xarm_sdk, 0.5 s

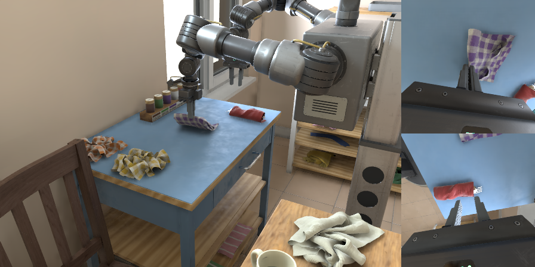R 502 -210 923, 0 0 -100, 100 1 0, 30. L 583 45 842, 0 -2 -100, 0 -100 2, 3. Base. Camera -118 1179 1385, 45 -78 -43, -87 -50 -1
right.set_servo_cartesian([502.0, -209.7, 922.8, 180.0, 0.1, 90.3])
right.set_gripper_position(232)
left.set_servo_cartesian([582.6, 45.3, 841.5, 178.7, 0.0, 0.1])
left.set_gripper_position(22)
base.move(0.0, 0.0, 0.0)

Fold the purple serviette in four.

right.set_servo_cartesian([501.8, -209.5, 922.8, 179.9, 0.1, 90.3])
left.set_servo_cartesian([582.1, 54.5, 899.8, 180.1, 0.0, 0.1])
left.set_gripper_position(0)
